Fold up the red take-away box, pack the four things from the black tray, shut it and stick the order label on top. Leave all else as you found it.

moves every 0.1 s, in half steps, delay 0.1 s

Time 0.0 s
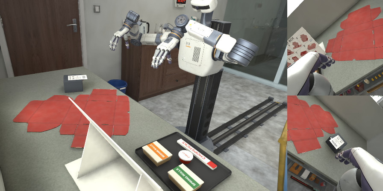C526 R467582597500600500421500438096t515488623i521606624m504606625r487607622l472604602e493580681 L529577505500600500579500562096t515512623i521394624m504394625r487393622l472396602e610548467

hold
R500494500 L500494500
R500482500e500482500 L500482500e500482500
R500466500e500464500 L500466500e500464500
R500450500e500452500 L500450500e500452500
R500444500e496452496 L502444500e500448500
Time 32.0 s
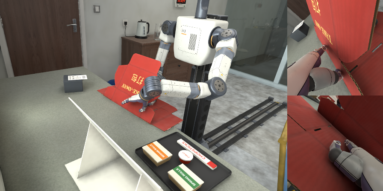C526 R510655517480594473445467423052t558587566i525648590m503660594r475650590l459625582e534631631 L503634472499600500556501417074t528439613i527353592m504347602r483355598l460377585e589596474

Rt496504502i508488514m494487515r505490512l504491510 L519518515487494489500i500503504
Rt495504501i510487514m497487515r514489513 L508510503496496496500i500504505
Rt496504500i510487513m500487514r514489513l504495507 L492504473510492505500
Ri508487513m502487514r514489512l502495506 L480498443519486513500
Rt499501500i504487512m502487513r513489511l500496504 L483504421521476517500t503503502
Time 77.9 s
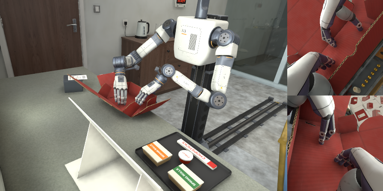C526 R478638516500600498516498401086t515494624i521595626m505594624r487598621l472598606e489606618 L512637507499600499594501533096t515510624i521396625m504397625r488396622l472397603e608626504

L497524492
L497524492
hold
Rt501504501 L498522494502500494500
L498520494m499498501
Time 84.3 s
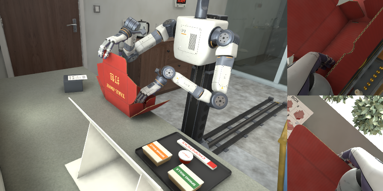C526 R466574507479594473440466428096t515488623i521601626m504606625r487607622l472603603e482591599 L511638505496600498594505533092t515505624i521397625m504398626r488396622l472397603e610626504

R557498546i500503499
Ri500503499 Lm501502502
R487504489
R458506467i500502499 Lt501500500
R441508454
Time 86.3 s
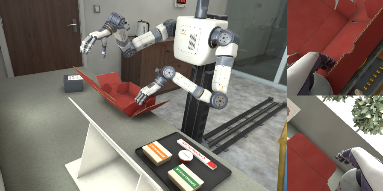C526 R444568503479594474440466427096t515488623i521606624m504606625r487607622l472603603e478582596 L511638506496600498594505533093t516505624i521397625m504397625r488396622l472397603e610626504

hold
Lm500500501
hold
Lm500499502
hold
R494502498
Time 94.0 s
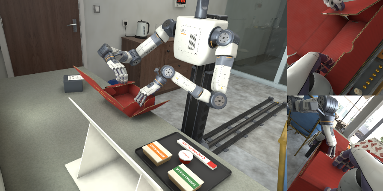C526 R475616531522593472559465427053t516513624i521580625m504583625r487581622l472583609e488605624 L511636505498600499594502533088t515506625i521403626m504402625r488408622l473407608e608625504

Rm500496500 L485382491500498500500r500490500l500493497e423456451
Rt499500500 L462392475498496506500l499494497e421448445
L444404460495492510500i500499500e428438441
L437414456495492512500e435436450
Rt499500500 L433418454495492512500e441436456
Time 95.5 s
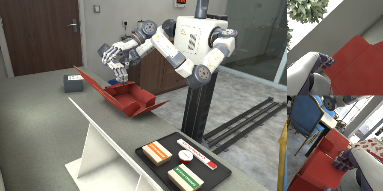C526 R475616531522594473559465427052t515513624i521580625m504580625r487581622l472583609e488605624 L470573478474596487585529543096t515513623i521394624m504394625r488393622l472396602e569581478

L406516432
Rm500501500 L414548434
Rm501502501 L428572443
L451596459
L475614478
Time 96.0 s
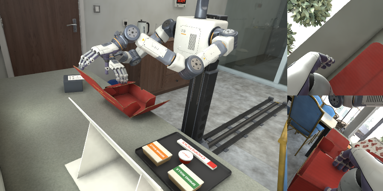C526 R475616531522594473559465427051t515514624i521581625m504579625r487581622l472583609e488605624 L449577462470594485584534543096t515513623i521394624m504394625r488393622l472396602e560573483

Rt499499500 L508586505
L538518531500500498500
L559456548
L570442557e536518474
L574446557e534514474
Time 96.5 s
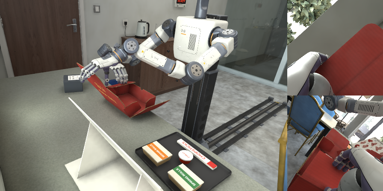C526 R475616531522594473559465427051t515514624i521580625m504580625r487581622l472583609e488605624 L452588464470594485584534543096t515513623i521393624m504394625r488393622l472396602e563582483

Rt499499501m500502501 L574450559i500501500
L576456563
L580462565
Rt499498500m499502500 L584472566
L584480566
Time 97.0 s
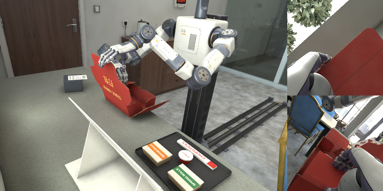C526 R475616531522594473559465427051t515514625i521580625m504580626r487581622l472583609e488605624 L470576479470594485584534543096t515513623i521394624m504394625r488393622l472396602e571586478

L584488566
L584494568e520516495
L567498554
Rt500498499 L538500531
Rm500501500 L511502509
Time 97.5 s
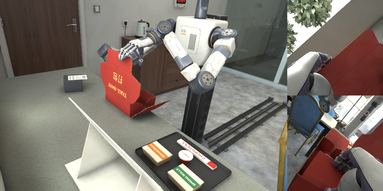C526 R475616531522594473559465427052t514513625i521580625m503581625r487581622l472583609e488605624 L490572495470594484584534543096t515513623i521394624m504394625r488393622l472396602e576590477

hold
Rm501501501
Rt500500501 Li500501500
hold
Rt500501500 L500500500i500502500
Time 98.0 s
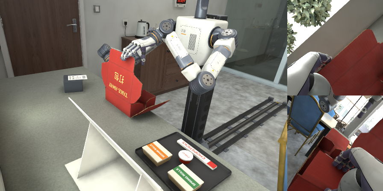C526 R475616531522594473559465427054t514512624i521580625m504581626r487581622l472583609e488605624 L491573496470594485584533543096t515513623i521394624m504394625r488393622l472396602e576591477

Rt500501500 L502500502i500505501
Rt500501500m500499500 Li500507502
Rt500501500 Li500508503
Rt501502500 Li500508503
Li500507502
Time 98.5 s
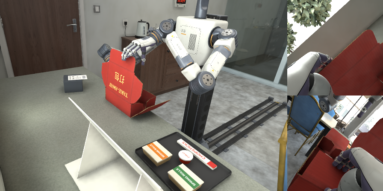C526 R475616531522594473559465427053t515512624i521580625m504582626r487581622l472583609e488605624 L491572496470594485584533543096t515513623i521401626m504394625r488393622l472396602e576591478

Rm500498499 Li500503500
hold
Li500499500
Li500501501
Rt501502500
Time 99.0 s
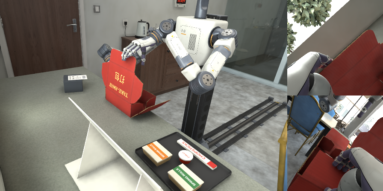C526 R475616531522594473559465427052t515513624i521580625m504580625r487581622l472583609e488605624 L491573496471594485584533543096t515513623i521404626m504394625r488393622l472396602e576591478

R500510502 Li499500500
R500520506m500501501 Li500499499
R497530510 Li500498499
R495538510 Li500497499
R493538508504500502500m500499500 Li500500501
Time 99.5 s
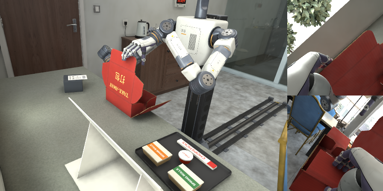C526 R475619532522594473559465427052t515514624i521580625m504582626r487581622l472583609e488606625 L491573496471594485584533543096t515513623i521403626m504394625r488393622l472396602e576591478

R493540508511500509500t500499500m500497499
R493542510517500515500 Li500501500
R491544509521500517500m500495499 Li500500499
R493536508519500515500m500495499 Li500498498
R496522504 Li500494498
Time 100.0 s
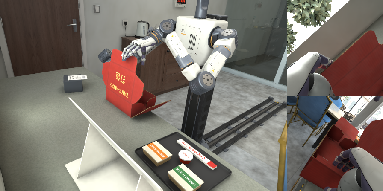C526 R473629534514598483562479424052t515514624i521581625m504581625r487581622l472583609e488606626 L491572496471594485584533543096t515513623i520404627m504394625r488393622l472396602e576591478

Rm500497500 Li500492497
Ri500499500 Li501490496
Rm500498501 Li501490496
Ri500499500 Li501490496
R500502500t500505500i500495500m500500501r500495500l500493500
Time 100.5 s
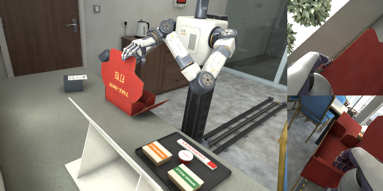C526 R472631535511598487562482424051t515514624i521580625m504579625r487581622l472583609e488605626 L491573496471594485584533543096t515513623i521398625m504394625r488393622l472396602e576591478

R500504500m500501500
R500506500502500500500i500495500r500495500l500493500 Li500498499
R500508500502500502500t499504500i500501500r500495500l500494500
R500508500502500502500t499504500r500499500l500494500
R498508500502500502500l500494500
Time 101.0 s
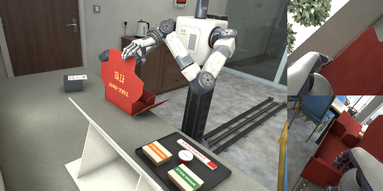C526 R473632535511599487562483424044t515519624i521577625m504580625r487575622l472574609e488605626 L491573496471594485584533543096t515513623i521397625m504394625r488393622l472396602e576591478

R498508502t501510498i500493499m500497499r500498500l500502500
R498508500502500502500t502524493i500484497m500493498r500496499
R500508500t504537486i499478495m500489498r501494499 Li500495498
R500506500502500500500i499481495r501493499
R500504500502500500500t503524490i499479494m500491498l500496500 Li500496498
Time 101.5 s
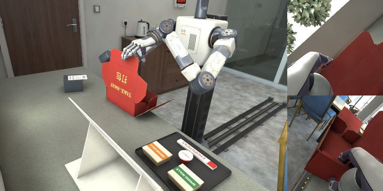C526 R472633535509599489563485423019t516537620i521570624m504572624r488573621l472574609e488606626 L491573496471594485584533543096t515513623i521397625m504394625r488393622l472396602e576591478

R500506500502500502500t503524490i500477493m500491498r500494499l500494500 Li500498499
R500506500502500502500m500491498
R500508500504500502500t503526488i499479493m500492498r500495499l501495500
R500510500t503527488i498480494m500493499l501496500 Li501496498
R500512500m500494499r500496500l500496500 Li501495498
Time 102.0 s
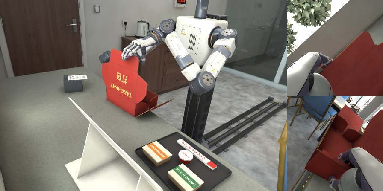C526 R472634535508599490563487423011t516539621i521563623m504566623r488567620l472568609e488605626 L491572496471594485584533543096t515513623i521398625m504394625r488393622l472396602e576591478

R500514500502500502500l500499500 Li501494498
R500518500i500482494m501494499r500497500l500498500
R500518498504500500500t503525488i500482494m501494499r500496499l501498500
Li500499500
Li500501500
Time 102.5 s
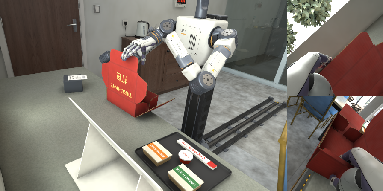C526 R472634536507599491563488423004t515542620i520560624m505562623r488564621l472566609e488605626 L492572497470594485584533543096t515513623i521393624m504394625r488393622l472396602e576591478

R502516500502502500500
Ri500482493m500494498r500496499l500497500
hold
hold
hold
Rt503523489l500496499
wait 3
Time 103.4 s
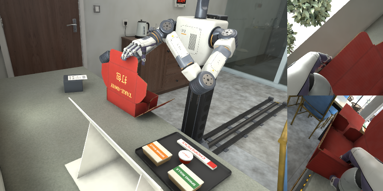C526 R472634536507599491563489423004t515542621i519559624m504561623r487563621l472565609e488605626 L492572497470594485584533543096t515513623i521394624m504394625r488393622l472396602e576591478

R498522500498500498500
R498528500496500496500
R498534502494502494500t505527485i501484493r501497500l501497500
R498540502495502492500
R498544502495502492500
R500548500497502492500
